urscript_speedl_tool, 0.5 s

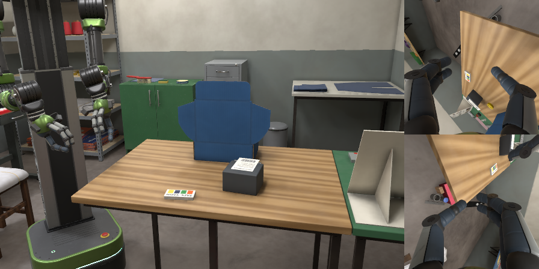R -503 400 1193, 75 61 -26, 55 -79 -28, 18, tips 0 -18 145, 12 17 147, -12 17 146. L -379 379 1261, 19 74 -65, 19 62 76, 73, tips 0 46 146, 12 -44 147, -12 -44 147. Base. Camera 1344, -1 30 96, 100 2 0

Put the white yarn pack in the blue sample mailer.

speedl(in_tool([-0.001, 0.000, -0.001, 0.00, 0.00, 0.00]), a=5) # right
rq_move(218) # right
set_thumb([0.000, 0.000, 0.000]) # right
set_index([0.000, 0.000, 0.000]) # right
set_middle([0.000, 0.000, 0.000]) # right
speedl(in_tool([0.001, -0.001, 0.000, 0.00, 0.00, 0.00]), a=5) # left
rq_move(107) # left
set_thumb([0.000, 0.000, 0.000]) # left
set_index([0.000, 0.000, 0.000]) # left
set_middle([0.000, 0.000, 0.000]) # left
set_base([0.257, -0.124, 0.232])
